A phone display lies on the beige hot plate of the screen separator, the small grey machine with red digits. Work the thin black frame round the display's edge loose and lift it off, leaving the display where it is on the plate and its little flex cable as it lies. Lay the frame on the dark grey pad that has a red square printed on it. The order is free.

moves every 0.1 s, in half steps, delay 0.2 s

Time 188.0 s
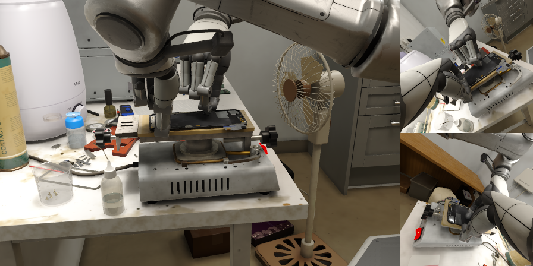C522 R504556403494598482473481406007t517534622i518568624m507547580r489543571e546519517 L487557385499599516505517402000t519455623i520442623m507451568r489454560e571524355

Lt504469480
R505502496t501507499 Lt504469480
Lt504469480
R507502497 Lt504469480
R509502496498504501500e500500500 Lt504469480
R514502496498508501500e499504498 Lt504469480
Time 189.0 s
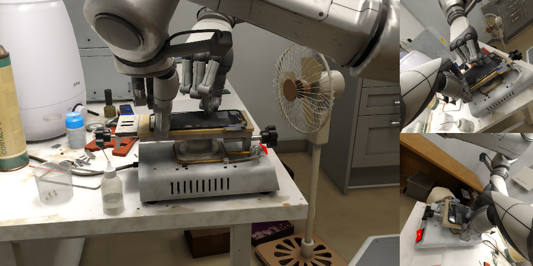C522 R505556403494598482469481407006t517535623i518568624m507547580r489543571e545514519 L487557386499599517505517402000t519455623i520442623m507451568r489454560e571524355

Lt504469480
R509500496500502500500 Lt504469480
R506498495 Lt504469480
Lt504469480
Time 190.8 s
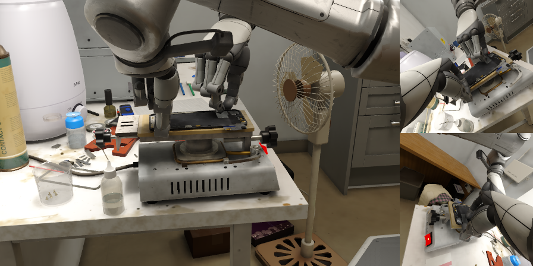C522 R510556404490598483454480413006t517535622i518568624m507547580r489543571e546519521 L487557386499599517505517402000t519455623i520442623m507451568r489454560e571524355

R493500499 Lt503469480
R493500499t501506499 Lt503469480i507528477
Rt501507499 Lt503469480
Lt503469480
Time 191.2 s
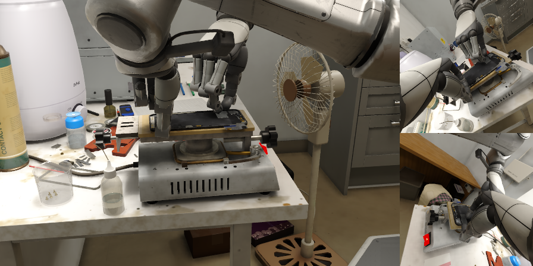C522 R509556404491598483454481413007t517534622i518568624m507547580r489543571e546519521 L488557385499599517505517402000t519455623i519442623m507451568r489454560e571524355

Lt503469480
Lt503469480
R497500499t502508498 Lt503469480
R493500499 Lt503469480
R490500498500500500500 Lt503469480
R490500498 Lt503469480
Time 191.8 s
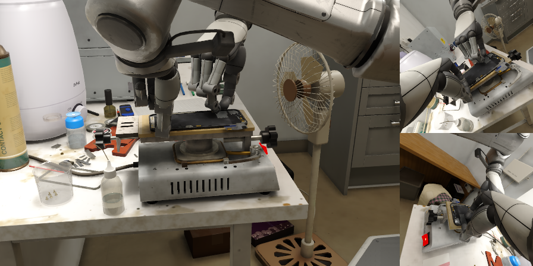C522 R508556404491598483454481413007t517534622i518568624m507547580r489543571e546519520 L488557385499599517505517402000t519455623i520442623m507451568r489454560e571524355

R493500499 Lt503469480
Lt503469480
Lt503469480
Lt503469480
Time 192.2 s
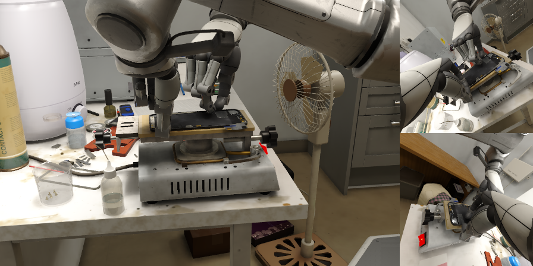C522 R506556404491598483454481413006t517535622i518568624m507547580r489543571e546518520 L488557385499599517505517402000t519455623i520442623m507451568r489454560e571524355

Lt503469480
Rt501507499 Lt503469480
R500498500 Lt503469480
Lt503469480
R500496500 Lt503469480
Lt503469480
R501496497t501506498 Lt503469480
Lt503469480
Rt501506498 Lt503469480
Lt503469480
Lt503469480
Rt501505497 Lt503469480
R499498498 Lt503469480
R497496497 Lt503469480
R493496499 Lt503469481
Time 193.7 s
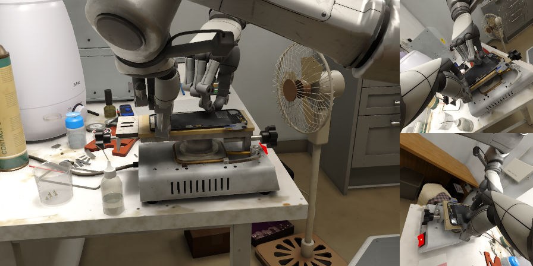C522 R506556404491598483454481413006t517535622i518568624m507547580r489543571e546518520 L488557385499599517505517402000t519455623i520442623m507451568r489454560e571524355

R491496500 Lt503469481
R493496499 Lt503469481
Lt503469481
Rt501505499 Lt503469481
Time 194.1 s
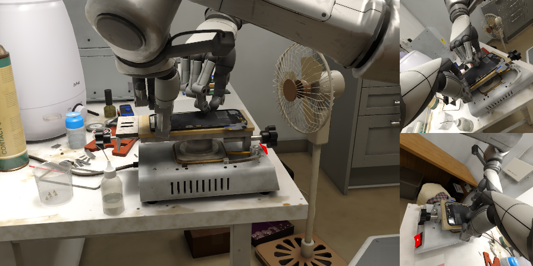C522 R504556404491598483454481413006t517535622i518568624m507547580r489543571e546518519 L488557385499599517505517402000t519455623i520442623m507451568r489454560e571524355

Lt503469481i507529477
Lt503469481
R499498498 Lt503469481
R497498497t501505499 Lt503469481
R493498499 Lt503469481
R492496497 Lt503469481
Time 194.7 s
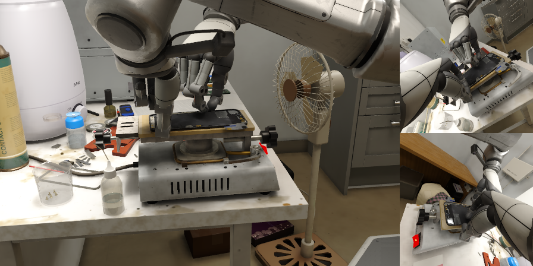C522 R503556404491598483454481413006t517535622i518568624m507547580r489543571e546517519 L488557385499599517505517402000t519455623i520442623m507451568r489454560e571524355

R493496499 Lt503469481
Lt503469481
R500498500 Lt503469481
R502498499 Lt503469481
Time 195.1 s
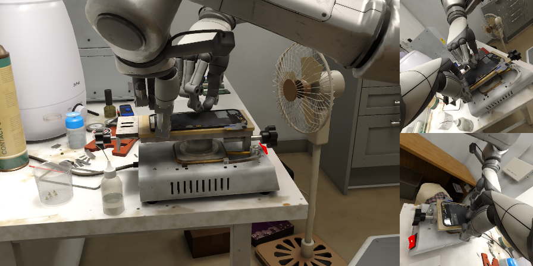C522 R502556403491598483454481413006t517535622i518568624m507547580r489543571e546517518 L488557385499599517505517402000t519455623i520442623m507451568r489454560e572524355

Lt503469481
Lt503469481
R503498501 Lt503469481
R502498504 Lt503469481
R502496504 Lt503469481
R502496504 Lt503469481
Rt501503499 Lt503469481
Lt503469481
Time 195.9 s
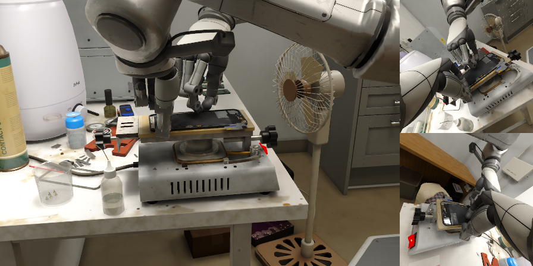C522 R501556404491598483454481413005t517537622i518568624m507547580r489543571e546517518 L488557385499599517505517402000t519455623i520442623m507451568r489454560e572524355

Rt501502499 Lt503469481
Lt503469481
R505496502500494500500t500501499 Lt503469481
R512496503500484500500e497486499 Lt503469481
R519496503500474500500e497480503 Lt503469481
R521498502500470500500t500500499e497484499 Lt503469481
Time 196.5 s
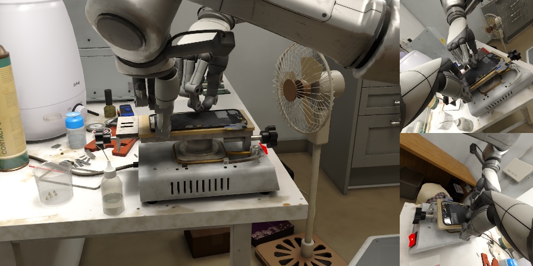C522 R502556404491598483457481412004t517537622i518568624m507547580r489543571e546517519 L488557385499599517505517402000t519455623i520442623m507451568r489454560e572524355

R519498503500470500500t500499500e499490498 Lt503469481
R520496504500470500500e499488498 Lt503469481
R521498504500470500500t500499501 Lt503469481
R521498504499470498500t500499501 Lt503469481
